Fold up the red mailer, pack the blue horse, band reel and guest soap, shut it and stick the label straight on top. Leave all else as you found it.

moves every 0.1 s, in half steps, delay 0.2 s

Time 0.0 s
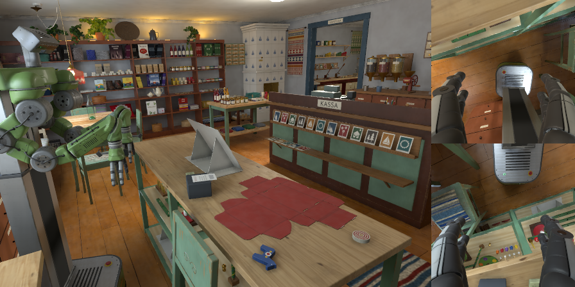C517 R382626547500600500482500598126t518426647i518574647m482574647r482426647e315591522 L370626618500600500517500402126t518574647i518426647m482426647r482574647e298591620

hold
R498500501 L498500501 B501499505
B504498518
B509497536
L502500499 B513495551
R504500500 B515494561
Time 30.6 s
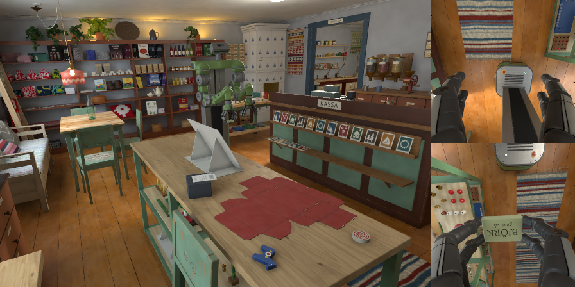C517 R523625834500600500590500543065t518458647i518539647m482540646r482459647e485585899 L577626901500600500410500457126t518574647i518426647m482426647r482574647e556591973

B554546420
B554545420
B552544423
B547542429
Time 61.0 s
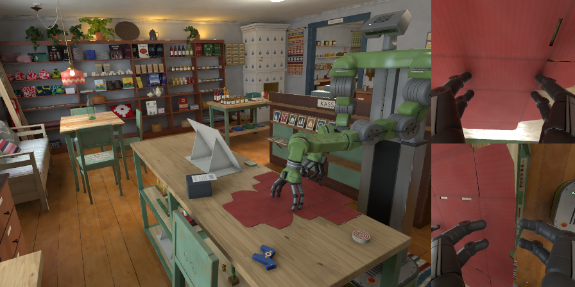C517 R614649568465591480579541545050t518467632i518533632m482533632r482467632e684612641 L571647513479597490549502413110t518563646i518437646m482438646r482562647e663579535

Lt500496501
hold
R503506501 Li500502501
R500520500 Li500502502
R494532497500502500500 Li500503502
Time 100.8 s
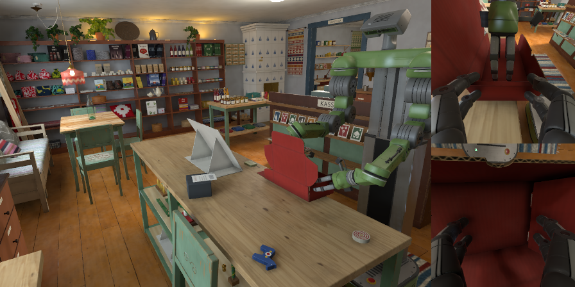C517 R599645549508599486546483413116t518433646i518565647m482565647r482433646e654586613 L614632523459547578588500547081t518549647i518452646m482451647r482549647e699582524

R522506474i500502499 L502502508m500499500
R520496475497500499500e480496472 L501502511e479516487
R518492479493500495500i500506498m500507498 L501500513
R513492486493498495500i500510498m500510497
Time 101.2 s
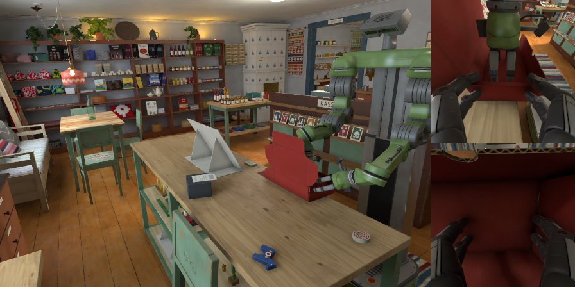C517 R602647544502600496547496412109t518433646i518559648m482559648r482434647e655586607 L613632523459547578588500547081t518549647i518452646m482451647r482549646e700582524

R508492493495498498500i500512497m500512496 L500504512r500500501
R507496496i500513497m500512496
Ri500513496m500514496
Ri500514496m500514496
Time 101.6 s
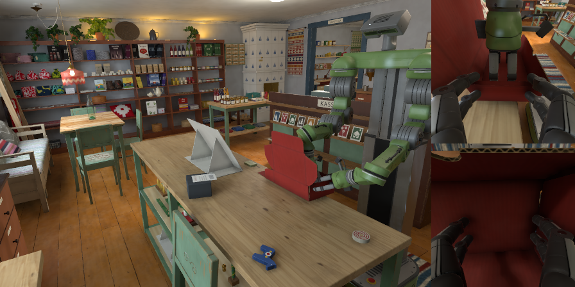C517 R603646541504600493547492412111t518433646i518560648m482560648r482434647e655585606 L613632523459547578588500547081t518549647i518452646m482451646r482550647e700584525

Ri500514495m500515495 Lr500499500
Ri500515495m500515495 L501504513
R501496493i500515494m500515494 L497504511
R496496489i500515494m500515494 L490506506
R497496490498500501500i500515494m500515494 L490514506m500501501
R500498496501500502500m500515495 L497526511r500498501
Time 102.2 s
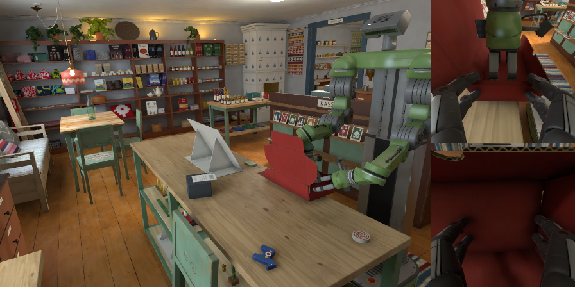C517 R602646541504600493547492412114t518433646i518564647m482564647r482434647e654585606 L613632522459548578588500547081t518549647i518452646m482450646r482550646e700583524

R503500498501500502500i500514495m500515495 L499530514
R505504497502500503500 L502530515
R507508496505500504500 L503530517
R507512496506500503500m500511495 L501534518m500501501r500497502
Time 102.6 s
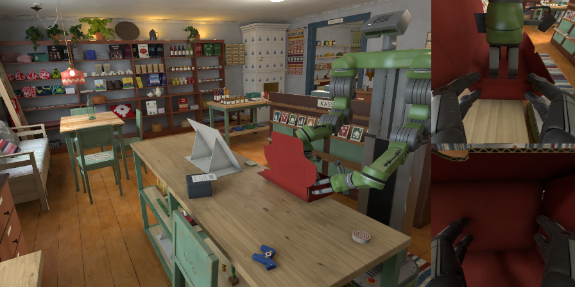C517 R601646541503600495547494412118t518433646i518567646m482568646r482434647e653585605 L611635521458547578588501547081t519549647i518452646m482451646r482550646e698585523

Ri500510496 L501534518i500499501
Rm500509496
Rm500508497 Lm500501501r500496502
Ri500508497 Lt497499500i500498500
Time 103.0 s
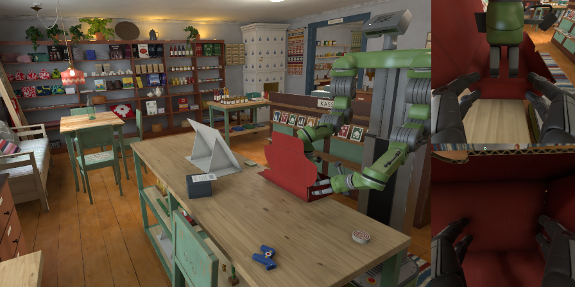C517 R601647542501600497546497411119t518433646i518569646m482569646r482434647e653585604 L611635521458547578588502547081t520549647i518452647m482451646r482550646e697585522

Rm500507497 Lr500495501
Ri500507497 Li500497500
Rm500506497
R505506497t500503500i500499499m500499499r500504500 L504528519t496498500r500495501
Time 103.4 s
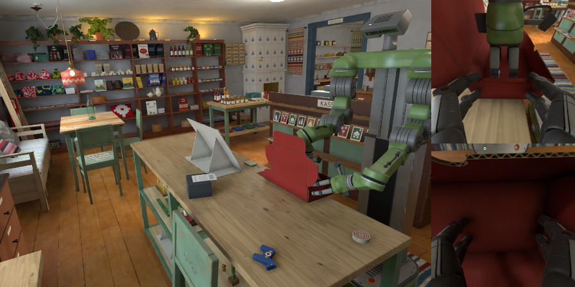C517 R601647542501600497546497411119t518433646i518568646m482569646r482434647e653585604 L611636521458547578588502547081t520550646i518452647m482451646r482550647e697585522

R499502507t500509500i500491500m500491500r500509500 L507520512r500494501e482514489
R494486517t500512501i500487501m500486501r500512500 L510508506i500497500m500502501e485516490
R493444520i500486501m500485501r500512500 L512490500t495499500e487516489
R497412515t500506500i500487500m500486500r500512500 L511474499498504497500m500503501e481510483
R500414516501496502500t500504500i500488500m500488499r500512498 L511460496489522497500m500501500r500499500e455494468
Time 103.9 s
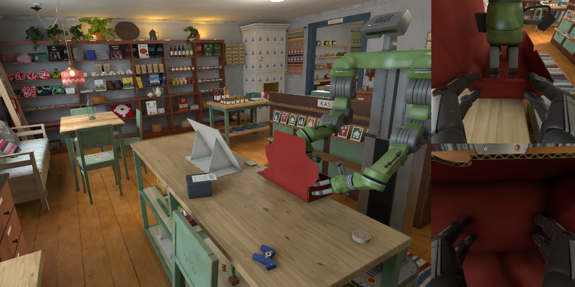C517 R600646543501600498547497412103t518441646i518560646m482560646r482442647e653585604 L612635521458547578588501547081t519548646i518451647m482450647r482548647e698587523

R499430526498488501500t500504500i500489496m500491498r500510496e477478492 L512458498483540498500t502501500i500501500r500503499e430474457
R490450547495472503500t500506500i500495499m500494497r500506497e478492489 L505464502479548500500t503501500m500499499e418466457
R481464564494458506500t500508499i500496497m500496497r500503498e479498500 L500470509477548504500r500503499e420464467
R476474576491452508500t500508497i500499500m500499500r500501500e481500504 L499472519475548509500i500501500r500502500e429464480
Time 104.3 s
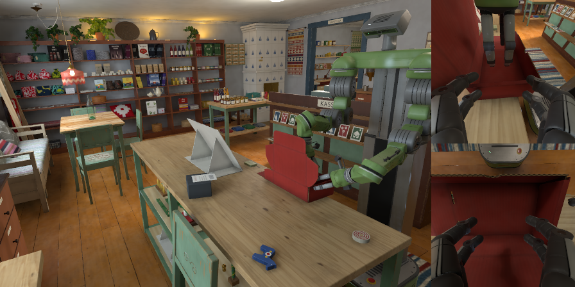C517 R598627547500600497552497415078t518449647i518543645m482544645r482458644e654578608 L614628519475554580596502529083t516548646i518450647m482452647r482546647e691584519

R476484580488450507500t500501500i500492498m500494499r500506499 L499472526474546515500
R474486584487448510500t500500501i500499499m500500499r500500499 L497474531473544517500
R465472580486448512500t500502500i500499500m500499500r500501500 L496476534471542518500
R457472582487448514500t500507499i500497500m500497500r500503500 L495482535471542521500
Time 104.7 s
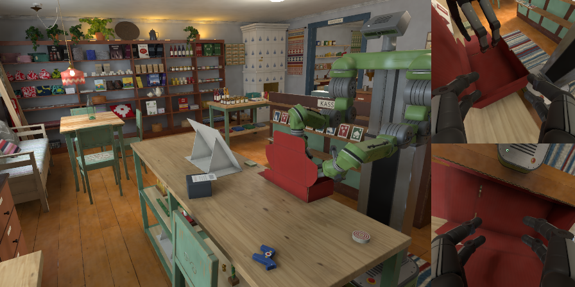C517 R594626560500600492576495435068t518456645i518541644m482541644r482460643e656581615 L613623522495566575599511498083t518549646i518450647m482451647r482549647e684578519

R455484587487448514500t500503496i500502499m500502500r500498500 L495488532471542521500
R455502587488448511500t500502500i500498499m500497499r500502499 L494492531472542520500
R459522583491448508500t500504500i500494498m500493498r500506498e464512502 L494494531471542518500e464492522
R460528571492448507500t500499499i500502500m500502500r500498500 L492500530470542517500e465492524
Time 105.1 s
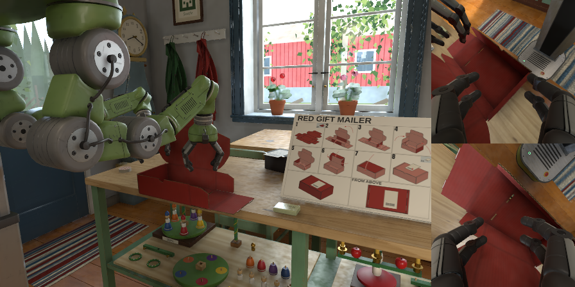C512 R489570498493598517402497479061t518460645i518538643m482538643r482462643e450532423 L441567528525580446403521485082t518549646i518450647m482451647r482549647e380523495

R564528475510448498500e540508525 L524504480534542501500e542500497
R564534491512448498500i500506501e540500527 L524508482534542501500e544508497
R566538505512448498500 L526508484534542501500
R568548519512446498500e555500541 L526514484536544501500e542518493
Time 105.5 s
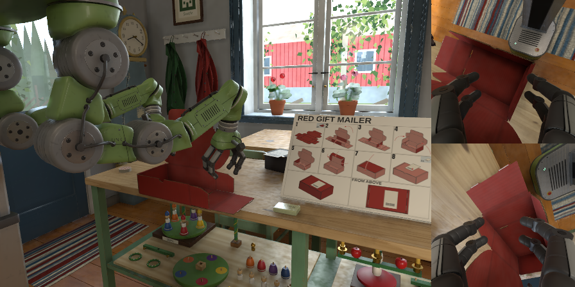C512 R507576490485596522420502440064t518459643i518539643m482539643r482461642e460533423 L448567525510593465405520526082t518549646i518450647m482451647r482549647e387522488

R562548527512452496500 L528516486534542501500
R536532517506472498500e553496543 L524520488532538500500e534524491
L520526490528534500500
R492502498 L510534490520522500500
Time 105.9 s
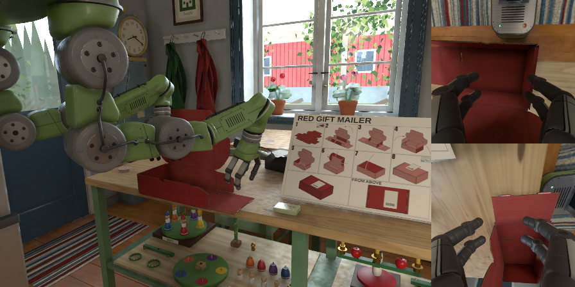C512 R521585495477594524446508416066t518459643i518541643m482540643r482460642e472532430 L454570523501599487419508558082t518549646i518451647m482451647r482549647e391527482

L500548492510512500500
L496578496504504500500
L498604498
L498596498
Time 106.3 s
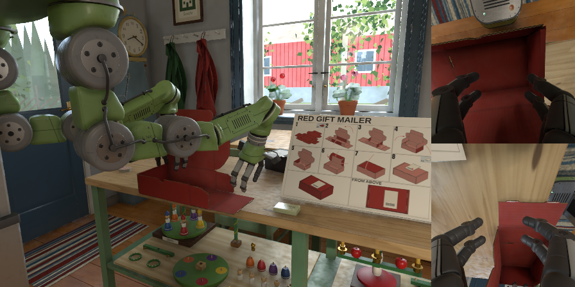C512 R521585495478595524447509415066t518459643i518541643m482540643r482460642e472532430 L457576522500600499428500569082t518549646i518451647m482451647r482549647e392533479

L496572498
L494548498
L492530496
L490530496
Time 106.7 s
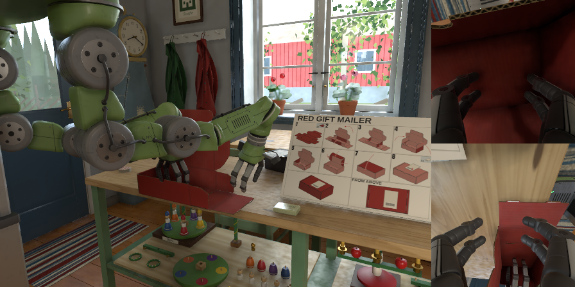C512 R522585495478595523447508416066t518459643i518541643m482540643r482460642e472532430 L458595523499600500428500570082t518549646i518451647m482451647r482549647e391543479

Li500501501
Lr500499501
hold
R496502500
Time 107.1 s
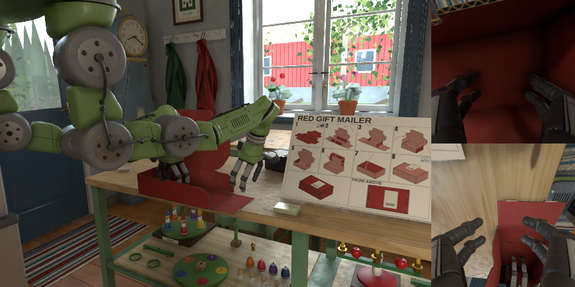C512 R521585495478595524447509416066t518459643i518541643m482540643r482460642e472532430 L458596523501600501428500569083t518549646i518450646m482451646r482550646e391543479

Lm500500501
Lt501500501i500502502
Lr500498502
hold
R498502502
L492530494
hold
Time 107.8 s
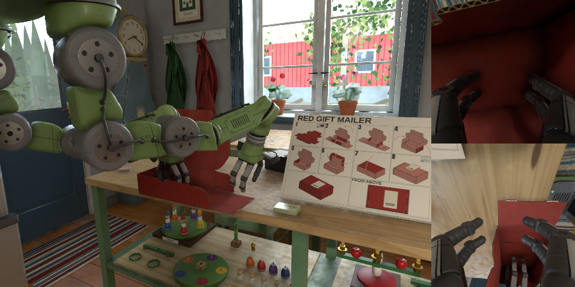C512 R521585495478595524447509416066t518459643i518541643m482540643r482460642e472532430 L458596523501600501428500570082t519549647i518450646m482451647r482550647e391543479

Lt500500499
R496504500 Lm500499500
R478512516 Li500502501r500497501
R449526541
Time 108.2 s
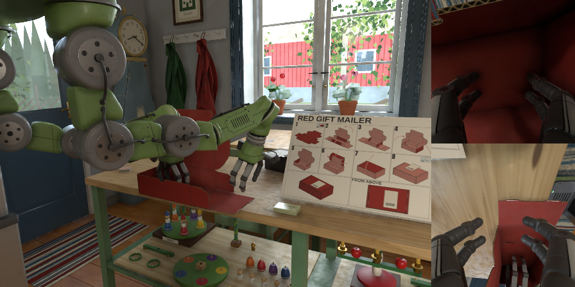C512 R521585495478595524447509416066t518459643i518541643m482540643r482460642e472532430 L458596523501600501428500570082t519549647i518451646m482452647r482550647e391543479

R437530539500502498500
R444526513 L490530496i500502502m500498500
R446520477502502494500 Lr500496501
R443516447502500490500
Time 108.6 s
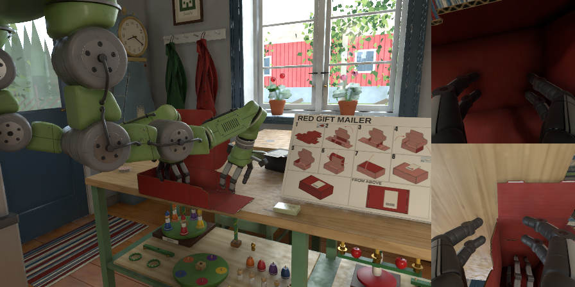C512 R510590501479595524446509416066t518459643i518541643m482540643r482460642e466536431 L458596523501600501428500570083t519549646i518450646m482451647r482550646e391543479

R431516451500500486500
R420516475496502484500 Li500504501
R420514507494502486500
R427510535494502488500 Lm500501500
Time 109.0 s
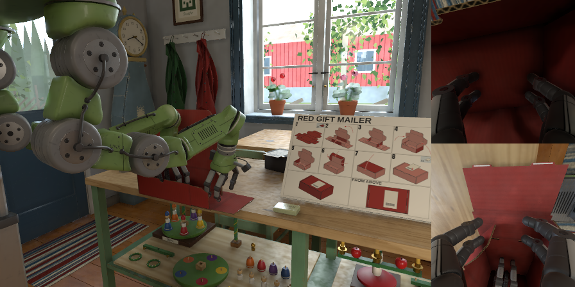C512 R497592493489596524447515417066t518459643i518541643m482540643r482457643e451542418 L458596523501600500428501570082t519549646i518451647m482450647r482550646e391543479

R443508551r500502500
R459508557498500498500m500502500 Li500503502r500495502
R477504544
R490502522
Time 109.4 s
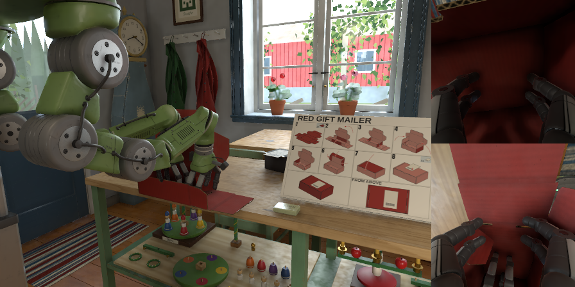C512 R486594501495597522447516417066t518459643i518541643m482540643r482460642e447543419 L458596523501600500428500570082t519549646i518451646m482450647r482550646e391543479

R512500484
R535496451498500500500
R557498433488500500500r500499501 Li500504501
R569502435476500500500r500498501 Li500505501r500496501
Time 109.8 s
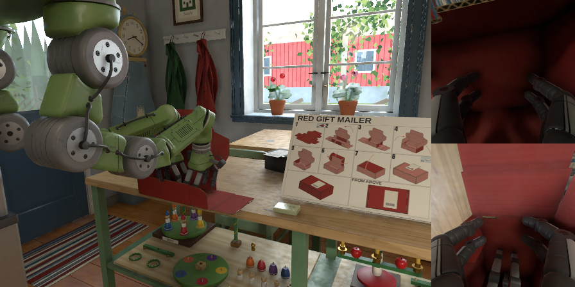C512 R487593500496598521447516417066t518459643i518541643m482541643r482460642e448543420 L458596523501600500428500570083t519549646i518450647m482451647r482549647e391543479

R573504445466500497500r500499500
R569504453462500497500
R561504455466500495500
R549502457474500496500 Lr500495501
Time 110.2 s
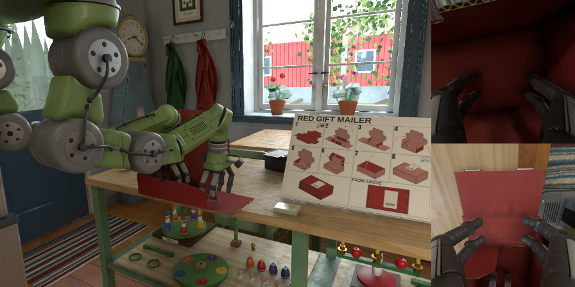C512 R500593489496600504447501415066t518459643i518541643m482541643r482459643e452540423 L458596523501600501428500570082t519549646i518451646m482451647r482550647e391543479

R515502446482500498500
R471502432
R437504449e464516469
R418504495e472514492 Li500505502
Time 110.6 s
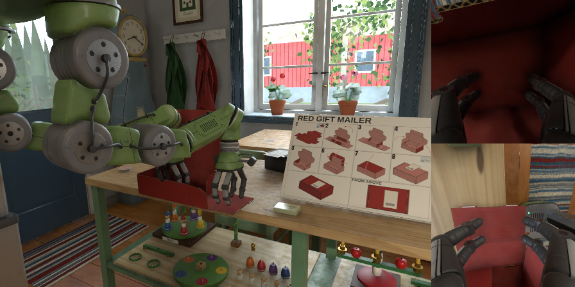C512 R508593478498599487447488416066t518459643i518541643m482541643r482459643e458537427 L458596523501600500428500570082t519549646i518451646m482451647r482550646e391543479

R443502541502500500500
R489500568508500502500 Lr500494501
R515496580520502502500
R511492584530502502500
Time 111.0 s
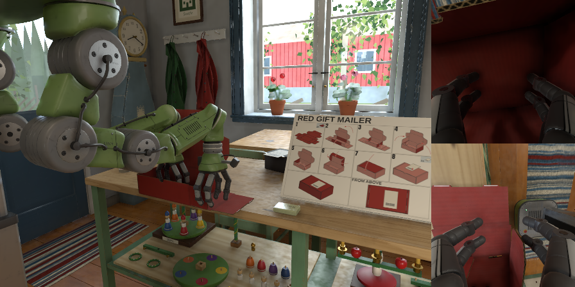C512 R496593479499599489447490416066t518459643i518541643m482541643r482459643e450539420 L458596523501600500428501570082t519549646i518451647m482451647r482549646e391543479

R483494580528500506500 Lr500494502
R451498569522500510500
R431504547512500514500m500497499
R426510521502500516500 Li500505501
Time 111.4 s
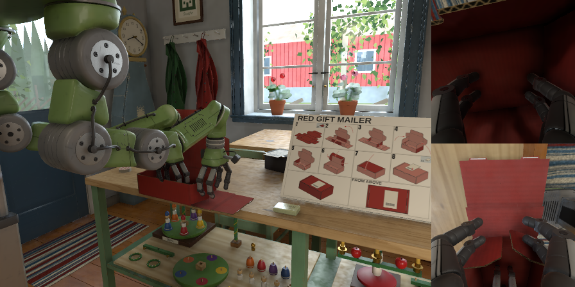C512 R493591498494600507447503416066t518459643i518541643m482543643r482459643e453539428 L458596523501600500428501570082t519549646i518451647m482451647r482550646e391543479

R442510507496500512500m500498499
R470508500r500499500
Lr500493501
hold
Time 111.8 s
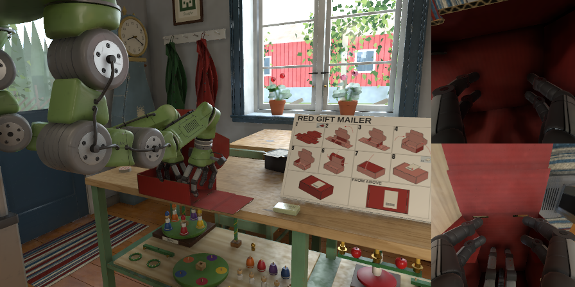C512 R482592501486599507446499416066t518459643i518541643m482539642r482460643e451538428 L458596523501600501428500570082t519549646i518451647m482451647r482550647e391543479

Rm500501501r500499500
Rm500502501
Li500506501r500493501
R500504496
Rr500498500
Rm500502500
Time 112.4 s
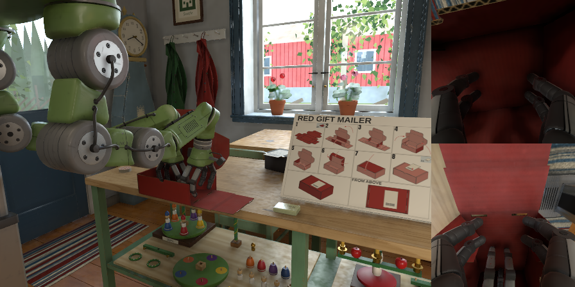C512 R482592501486599507446498416066t518459643i518541643m482540643r482459643e451538428 L458596523501600501428500570082t519549646i518450646m482451647r482549647e391543479

hold
Li500507502
R506500494498504500500t500503497i500497496m500498496r500503496
R534484479494516504500t500507492i500491488m500492488r500509488
R559470461488528506500t500511490i500493494m500494494r500507494
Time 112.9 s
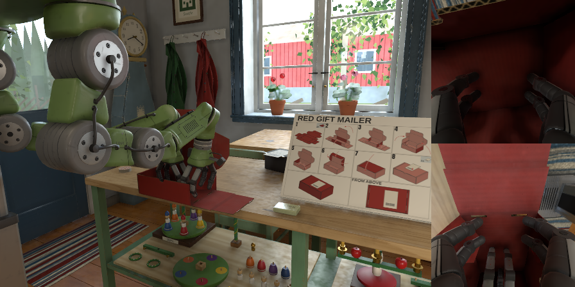C512 R482592501486599507446498416066t518459643i518541643m482541643r482459643e451538428 L458596523501600501428500570083t519549646i518450646m482451647r482549646e391543479

R559470451484538508500t500507498i500496501m500496501r500504501
R547480451482542510500t500504501i500495502m500494502r500506502 Li500508501
R537486453482544510500t500502501i500492499m500492499r500508499e540476521
R531486452480546510500t500496499i500500494m500500494r500501494e538484521
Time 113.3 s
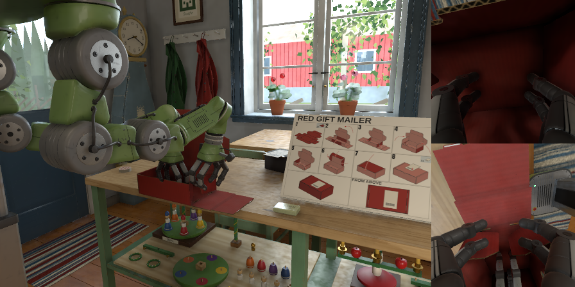C512 R492587494483598502432490428049t518469634i518533636m482534636r482466636e455533428 L458596523501600500428500570082t519549646i518450647m482451647r482549646e391543479

R525490454478548510500t500499494i500502494m500503494r500498494e538482521 Le512504514
R521494458478548510500t500500495i500503496m500503496r500497496e538482521 Le514508514
R519498460478548510500t500500499i500502501m500501501r500498501e538486519
R517500462480548510500t500503499i500496499m500495499r500504499 Li500508502r500492502
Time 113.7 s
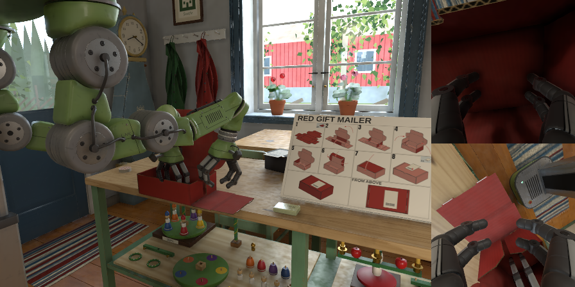C512 R499583483474596495411474461046t518468633i518530632m482531632r482470632e461527428 L458596523501600500428500570082t519549646i518451646m482451647r482550646e391544479

R517502462480548510500t500499501i500501500m500500499r500502499e538494517
R515508462478548510500t500501499i500497498m500497498r500505497e540504515
R515514464478548510500t500500499i500501499m500502499r500498499e540506515
R513520466480548510500e538504513
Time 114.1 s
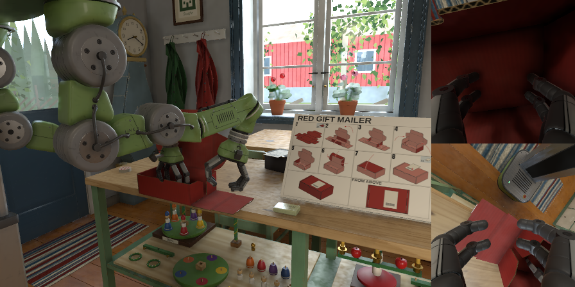C512 R503583475465593492407465499045t518469632i518530632m482529631r482472631e466525427 L458596523501600501428500570082t519549646i518451647m482451647r482550647e391544479

R509526466480548510500e538506509 Li500508501r500491501
R509530466480550510500e536512509
R506536468480550510500e536518507
R504536474482544510500
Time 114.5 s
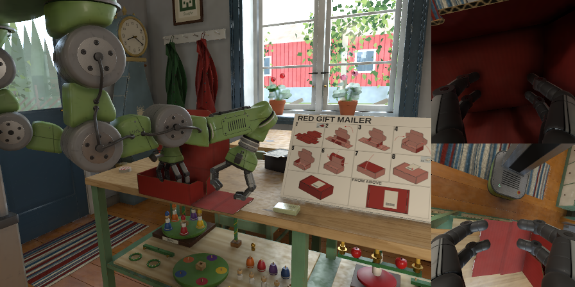C512 R506586469456590492414461532044t518470631i518530631m482530631r482470630e469525426 L458596523501600500428500570082t519549646i518451647m482451647r482550647e391544479

R500522484488526506500
hold
hold
hold
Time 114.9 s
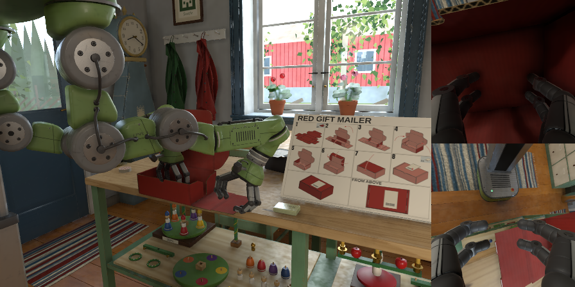C512 R507592463448586496431461561044t518470631i518530631m482531631r482470630e472527424 L458596523501600501428500570082t519549646i518451647m482451647r482550647e391544479

Lr500490500
hold
R496500500
R496500502 Lr500490501
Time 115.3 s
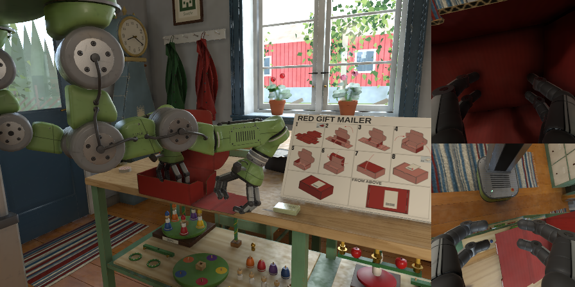C512 R507592463449586495431462561044t518470631i518530631m482531631r482470630e472527424 L458596523501600500428500570082t519549646i518451646m482451647r482550646e391544479

hold
Lr500489501
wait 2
Le512498512
Lr500489502
